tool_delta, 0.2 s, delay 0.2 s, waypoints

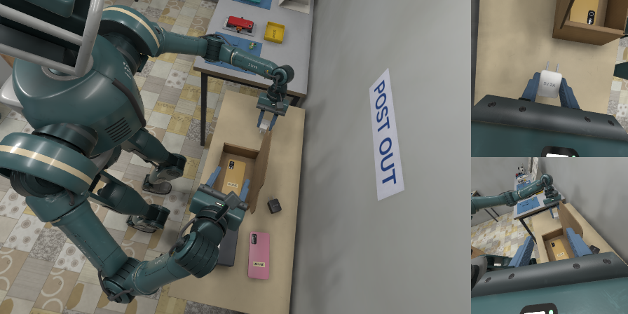R 64 548 210, 34 40 85, 93 3 -38, 65. L 223 785 532, -10 91 -40, -96 1 28, 37. Base. Camera 862, 12 89 44, 99 -13 0

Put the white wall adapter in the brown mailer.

R416557516504493495451 L575568492499500501492 B500500500
